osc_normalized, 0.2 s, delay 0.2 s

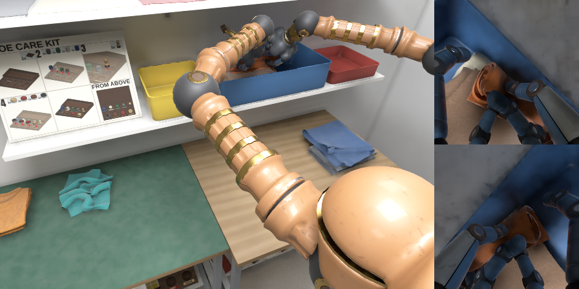R 1011 -103 449, 74 5 -67, -67 0 -74, 11, tips 0 -13 180, 90 0 179, -2 18 182, 22 0 137. L 1010 39 450, 74 -5 -67, 67 0 74, 7, tips 0 11 179, 90 0 179, 0 -16 181, 22 0 137. Base. Camera -31 498 920, 73 -26 -64, -33 -94 1

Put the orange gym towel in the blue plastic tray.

[-0.002, 0.000, 0.002, 0.000, 0.000, 0.000, 1.00, 0.000, 0.000, 0.000, 0.000, 0.000, 0.000, 0.000, 0.000, 0.000, 0.000, 0.000, 0.000, 0.005, 0.000, 0.003, 0.000, 0.000, 0.000, 1.00, 0.000, 0.000, 0.000, 0.000, 0.000, 0.000, 0.000, 0.000, 0.000, 0.000, 0.000, 0.000, 0.000, 0.000, 0.000]
